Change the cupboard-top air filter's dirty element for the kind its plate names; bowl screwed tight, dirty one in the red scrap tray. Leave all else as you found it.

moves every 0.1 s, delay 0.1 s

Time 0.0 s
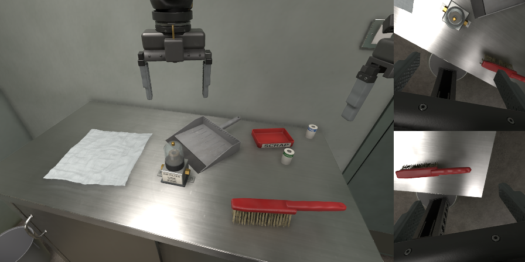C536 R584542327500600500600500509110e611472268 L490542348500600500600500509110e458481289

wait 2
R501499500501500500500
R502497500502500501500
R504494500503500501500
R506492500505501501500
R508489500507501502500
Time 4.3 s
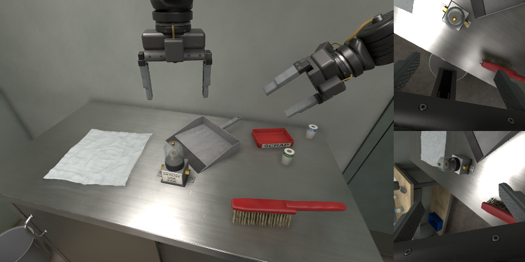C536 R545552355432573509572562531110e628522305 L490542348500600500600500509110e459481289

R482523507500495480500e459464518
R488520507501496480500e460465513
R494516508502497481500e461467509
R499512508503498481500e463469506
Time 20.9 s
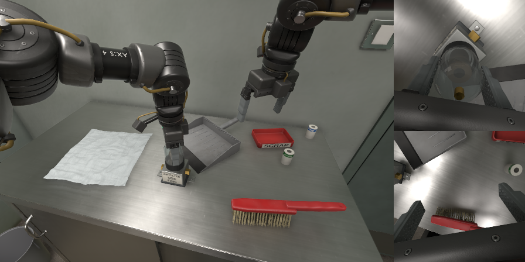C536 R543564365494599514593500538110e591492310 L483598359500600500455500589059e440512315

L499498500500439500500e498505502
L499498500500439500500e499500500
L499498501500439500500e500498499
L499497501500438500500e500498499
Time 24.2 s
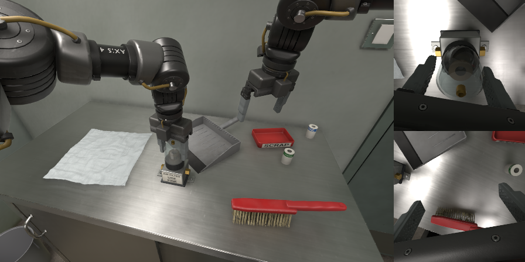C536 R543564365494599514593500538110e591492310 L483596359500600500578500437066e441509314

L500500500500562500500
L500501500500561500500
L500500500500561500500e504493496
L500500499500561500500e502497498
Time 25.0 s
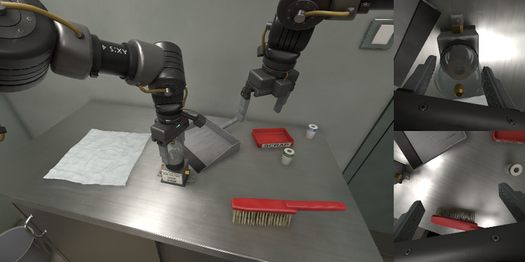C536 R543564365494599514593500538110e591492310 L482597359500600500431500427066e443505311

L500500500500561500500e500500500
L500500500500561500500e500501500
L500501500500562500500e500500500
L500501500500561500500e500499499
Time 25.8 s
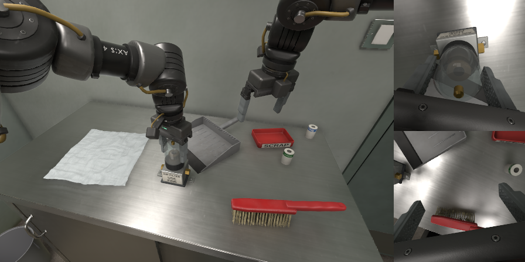C536 R543564365494599514593500538110e590492310 L483597359500600500425500567066e443506312

L499501500500561500500e500500500
L500500500500562500500e500500500
L501500500500561500500e500501500
L500500500500560500500e500500500
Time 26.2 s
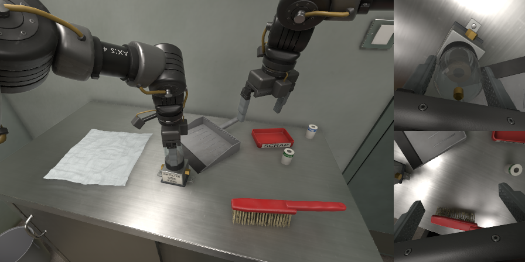C536 R543564365494599514593500538110e591492310 L482597359500600500508500600066e443506312

L500500499500561500500e500499499
L500500500500562500500
L500500500500558500500
L499500500500539500500
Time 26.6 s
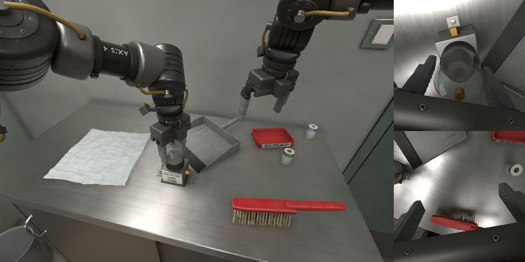C536 R543564365494599514593500538110e591492310 L483597359500600500578500563066e445504310

L500500499500517500500
hold
L500500500500500500488
hold
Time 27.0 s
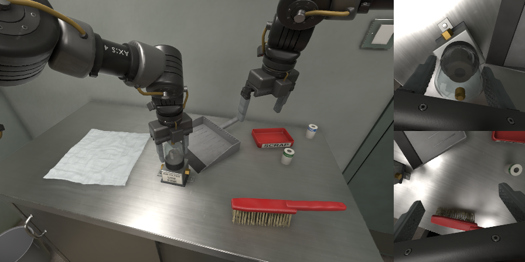C536 R543564365494599514593500538110e591492310 L483598359500600500586500551066e445503310

hold
hold
L499499499500496500500
L499499499500477500494
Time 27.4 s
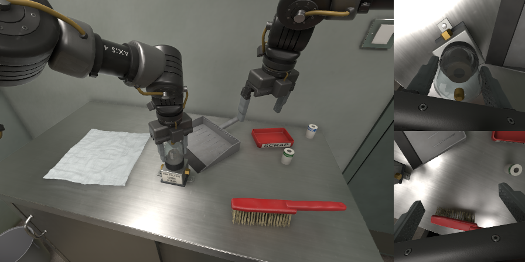C536 R543564365494599514593500538110e590492310 L482598359500600500586500551059e445503310

L499499499500455500500
L500499499500441500500
L500498499500438500500
L500498500500439500500
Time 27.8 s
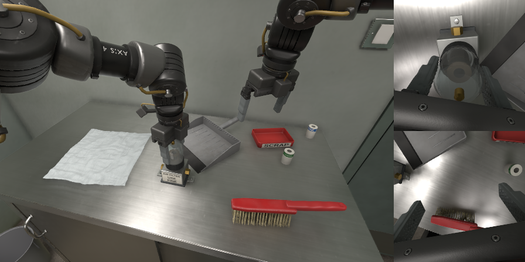C536 R543564365494599514593500538110e591492310 L483598359500600500535500594059e442507312

L500498500500438500500
L500498500500439500500
L500498500500438500500
L500498500500438500500e497508504
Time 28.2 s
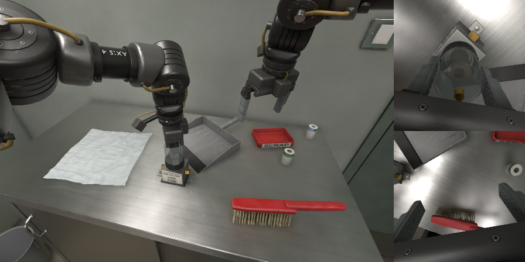C536 R543564365494599514593500538110e590492310 L483597359500600500455500589059e440512315

L500497500500438500500e498504502
L500497501500439500500e500500500
L499497501500439500500e500498499
L499497501500438500500e500498499
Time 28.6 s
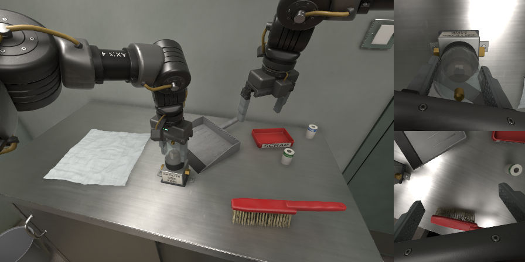C536 R543564365494599514593500538110e590492310 L483598359500600500404500528059e439514316

L499497501500438500500e500497499
L499496501500438500500e500496498
L499496501500439500500e500498499
L499496501500439500500e500499499
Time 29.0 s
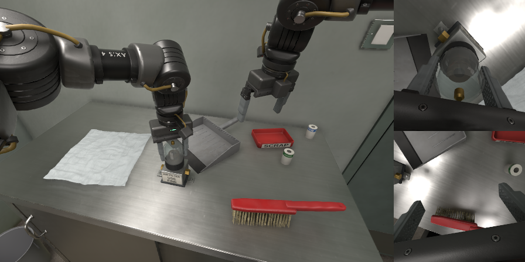C536 R543564365494599514593500538110e590492310 L483598359500600500414500449059e439514316

L499496501500439500500e500497498
L498496501500438500500e500497499
L498496501500438500500e500497499
L498495501500438500500e500497499
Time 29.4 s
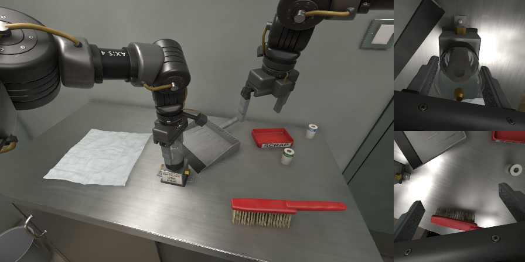C536 R543564365494599514593500538110e590492310 L483598359500600500479500402059e439514316

L498495500500438500500e501496498
L498495500500438500500e501497499
L498495500500438500500e501497499
L498495500500439500500e501496498
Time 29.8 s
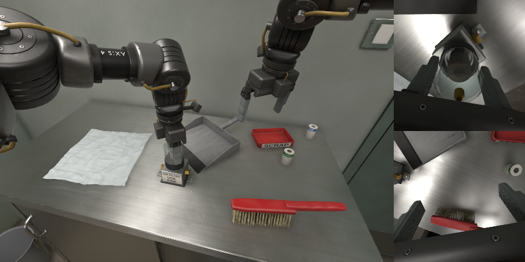C536 R543564365494599514593500538110e590492310 L483597359500600500557500418059e439513315

L498494500500439500500e501498499
L498494499500438500500e500501501
L498494499500442500500e500500501
L499494499500461500500e501497499
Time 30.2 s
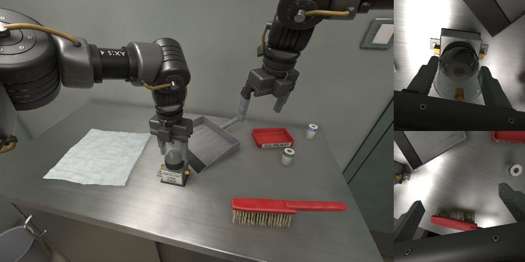C536 R543564365494599514593500538110e590492309 L483597359500600500597500476059e439514315

hold
hold
hold
L499494499500500500510
L499494499500500500507
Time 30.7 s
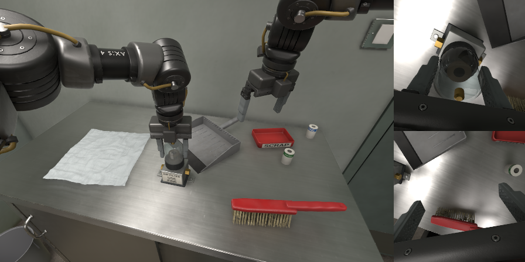C536 R543564365494599514593500538110e590492309 L483597359500600500600500500059e439514315

hold
hold
L500502500500504500500
L500502501500523500500
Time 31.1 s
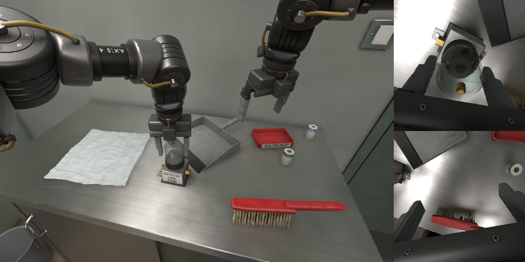C536 R543564365494599514593500538110e591492310 L483596359500600500600500499066e439513316

L500501500500544500500
L500500499500558501500
L500500498500561501500e507486493
L500500499500562500500
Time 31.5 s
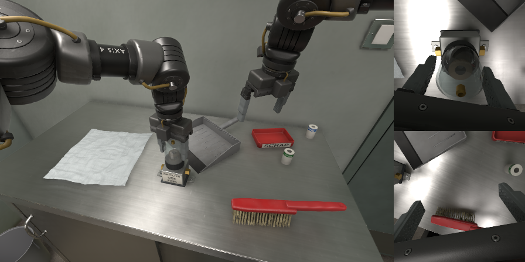C536 R543564365494599514593500538110e591492310 L483596359500600500577500436066e441509314

L500500500500561500500
L500501500500561500500
L500500500500561500500
L500500500500561500500e502497498
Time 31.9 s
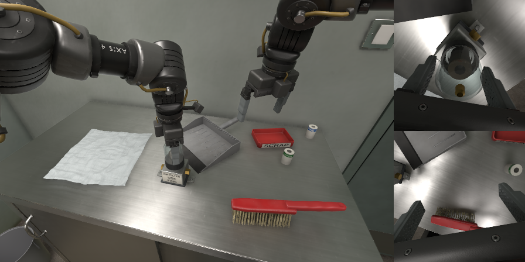C536 R543564365494599514593500538110e591492310 L483596359500600500506500400066e443505311

L500500500500561500500e500501501
L500500500500561500500e498503502
L499500500500562500500
L500500500500561500500e500500499
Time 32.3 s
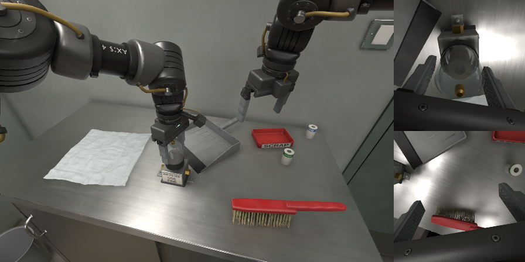C536 R543564365494599514593500538110e591492310 L483597359500600500431500427066e443505311

L500500499500561500500e500501500
L500500499500561500500e499502501
L500500500500562500500e500500500
L500501500500562500500e500500500
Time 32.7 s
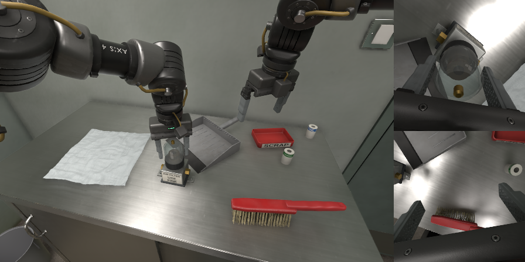C536 R543564365494599514593500538110e590492310 L482596359500600500400500490066e443505311

L500501500500561500500e500500500
L500500500500561500500e499500500
L500500500500561500500e500499499
L500500500500561500500e500499499
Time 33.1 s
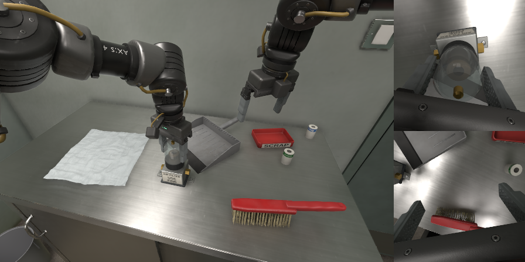C536 R543564365494599514593500538110e591492310 L483597359500600500432500574066e443505311

L500501500500561500500e500500500
L500500500500561500500e499501500
L500500500500562500500e499500500
L499500500500562500500e500499499
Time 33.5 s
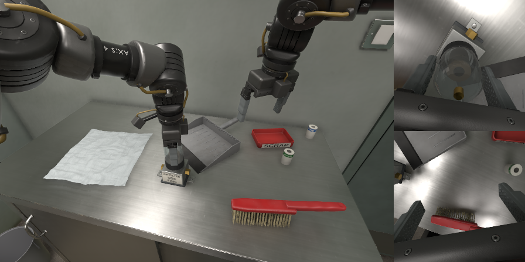C536 R543564365494599514593500538110e591492310 L483597359500600500497500600066e443505312

L500500500500561500500e500499500
L500501499500561500500
L500500499500557500500
L499500500500538500500
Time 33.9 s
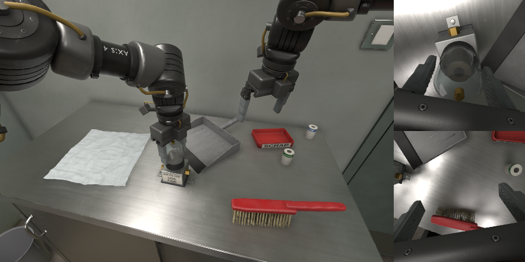C536 R543564365494599514593500538110e591492310 L483598359500600500578500563066e444504310

L500500500500517500500
L500500500
L500500500500500500488
hold
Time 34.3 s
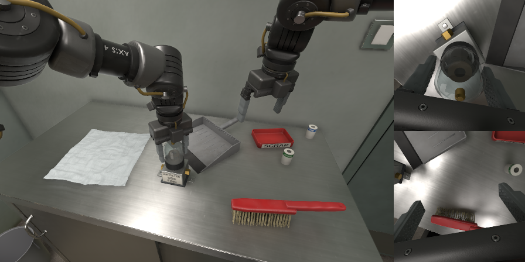C536 R543564365494599514593500538110e591492310 L482598359500600500586500551066e445503310

hold
hold
hold
hold
L500499499500496500494
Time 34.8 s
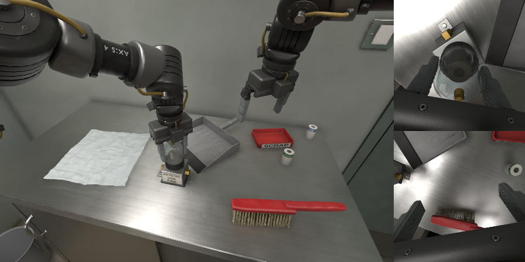C536 R543564365494599514593500538110e591492310 L482598359500600500586500551059e445503310

L500499499500477500500
L500499499500456500500
L500499499500442500500
L500499499500439500500
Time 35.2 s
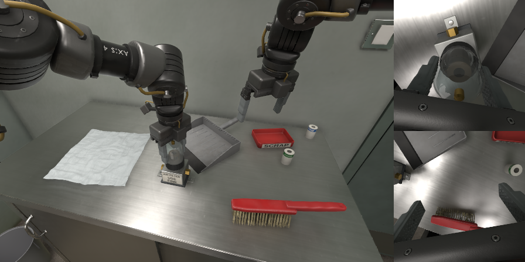C536 R543564365494599514593500538110e591492310 L483598359500600500553500585059e443506312

L500498499500439500500
L500498500500438500500
L500498500500438500500
L500498500500438500500
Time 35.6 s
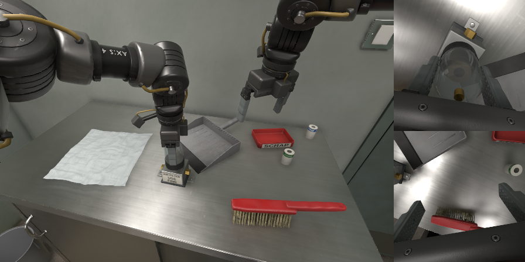C536 R543564365494599514593500538110e591492310 L483597359500600500474500597059e440511314

L500498500500439500500e498509504
L500498501500438500500e499502500
L500497501500438500500
L500497501500439500500e499499499
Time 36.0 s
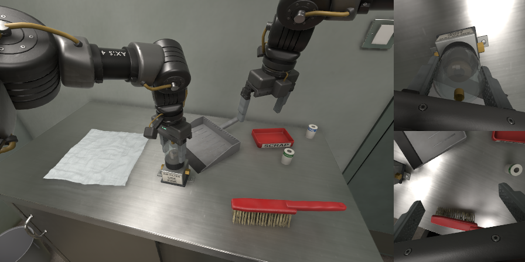C536 R543564365494599514593500538110e590492310 L483597359500600500412500547059e439513316

L500497501500438500500e500498499
L499497501500439500500e500497499
L499497501500438500500e500498499
L499497501500438500500e500497498
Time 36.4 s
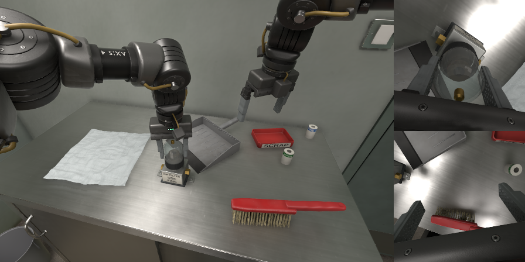C536 R543564365494599514593500538110e590492310 L483597359500600500403500477059e439513316

L500499500500439500500e500499499
L500499500500438500500e500499500
L500499500500439500500e500499500
L500499500500439500500e501499500
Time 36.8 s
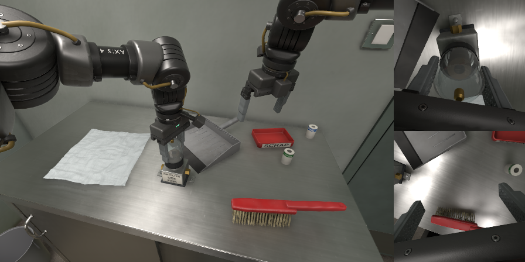C536 R543564365494599514593500538110e591492310 L482596359500600500460500408059e439513315

L500499499500439500500e501498499
L500499499500438500500e501498499
L500499500500439500500e501500500
L500499500500439500500e500501500
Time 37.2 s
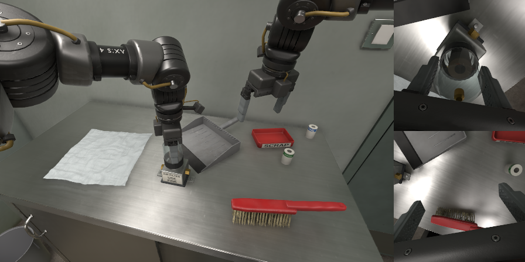C536 R543564365494599514593500538110e591492310 L482596359500600500539500408059e440512315

L500499500500439500500e500500500
L500499499500438500500e500501501
L500499500500438500500e500502501
L500499500500442500500e499503501
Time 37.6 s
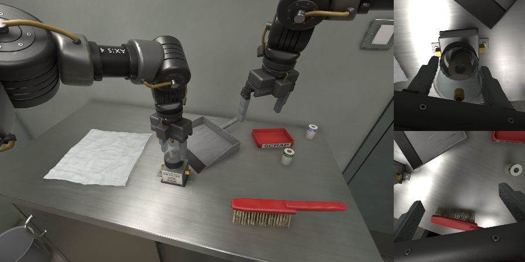C536 R543564365494599514593500538110e591492310 L482596359500600500594500467059e440513315

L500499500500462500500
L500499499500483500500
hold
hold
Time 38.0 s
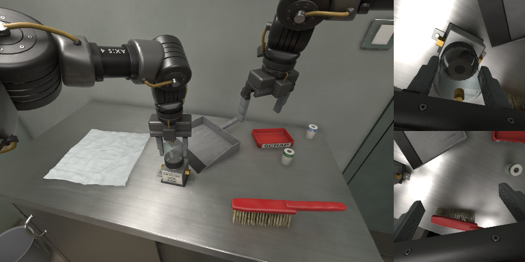C536 R543564365494599514593500538110e591492310 L482596359500600500600500500059e439513316

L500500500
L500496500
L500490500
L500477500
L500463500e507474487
